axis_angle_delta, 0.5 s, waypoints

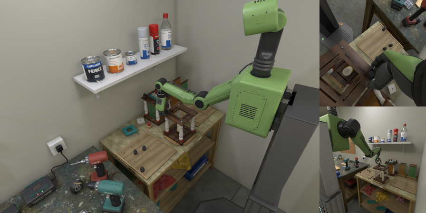R 596 -164 237, 3 -57 -82, -4 82 -57, 38, tips 15 20 124, 24 73 125, 7 73 125, -10 40 66. Base. Camera -51 728 1067, 50 -64 -58, -81 -59 -5

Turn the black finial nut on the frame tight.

position: -0.3 -0.3 0.0; rotation: 0.01 -0.01 1.00 62.7; gripper: 3.8; thumb: 0.0 -0.1 0.0; index: 0.0 0.0 0.0; middle: 0.0 0.0 0.0; ring: 0.0 0.0 0.0
base: 0.0 0.0 0.0
